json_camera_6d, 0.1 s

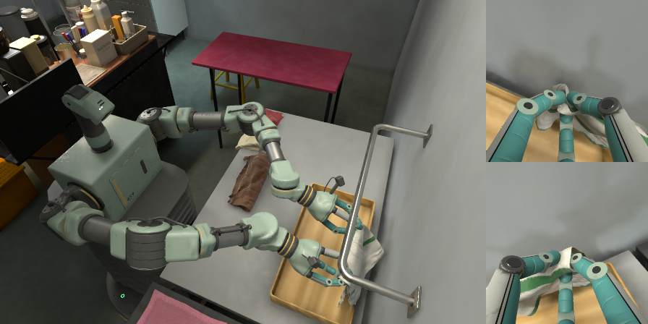R 255 296 798, 86 51 -1, -47 80 38, 5, tips 0 -18 145, 3 -2 147, -9 3 146. L 324 181 899, 86 51 -1, 6 -12 -99, 4, tips 0 8 146, 7 -6 147, -10 -7 146. Base. Camera 1769, -4 -68 -73
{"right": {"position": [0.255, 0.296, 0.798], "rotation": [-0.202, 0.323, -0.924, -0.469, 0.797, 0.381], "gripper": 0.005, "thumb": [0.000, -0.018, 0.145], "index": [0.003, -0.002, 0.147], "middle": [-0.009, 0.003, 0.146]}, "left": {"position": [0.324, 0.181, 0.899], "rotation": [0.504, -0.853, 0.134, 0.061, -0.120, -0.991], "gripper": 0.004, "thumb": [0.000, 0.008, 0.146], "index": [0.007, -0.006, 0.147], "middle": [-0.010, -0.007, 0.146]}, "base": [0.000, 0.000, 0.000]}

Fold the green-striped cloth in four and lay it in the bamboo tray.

{"right": {"position": [0.255, 0.296, 0.798], "rotation": [-0.203, 0.323, -0.925, -0.469, 0.797, 0.381], "gripper": 0.007, "thumb": [0.000, -0.012, 0.142], "index": [-0.014, -0.008, 0.136], "middle": [0.005, -0.003, 0.138]}, "left": {"position": [0.324, 0.181, 0.898], "rotation": [0.504, -0.853, 0.135, 0.060, -0.121, -0.991], "gripper": 0.000, "thumb": [0.000, -0.001, 0.141], "index": [-0.007, 0.004, 0.138], "middle": [0.001, 0.000, 0.139]}, "base": [0.000, 0.000, 0.000]}
